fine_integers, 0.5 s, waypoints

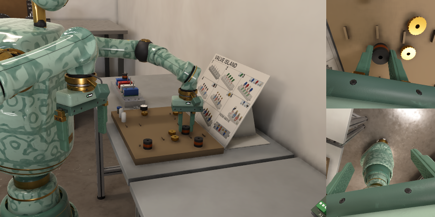R 311 -341 182, 0 0 -100, -50 -86 0, 110. L 560 111 24, 0 0 -100, -99 -12 0, 30. Base. Camera 531 -1057 520, -5 94 -34, 100 6 3
31101,-34052,18179,-30306,8199,-18,11000,56003,11069,2395,23430,-20862,-9,2983,0,0,0

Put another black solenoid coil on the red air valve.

31093,-34058,18185,-30306,8200,-21,11000,53513,15555,8047,24528,-19625,80,10,0,10,2
